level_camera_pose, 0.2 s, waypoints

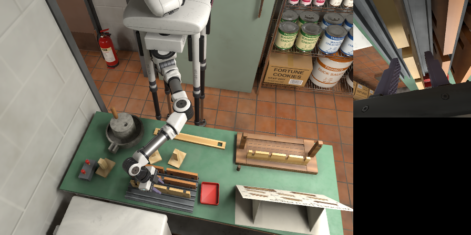R -163 1245 459, 45 89 -10, 23 -1 97, 41. Base. Camera 1321, -5 82 57, 100 6 0
R459811365545589490523499597041 B500500500

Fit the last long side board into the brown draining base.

R460813365545589490523500597041
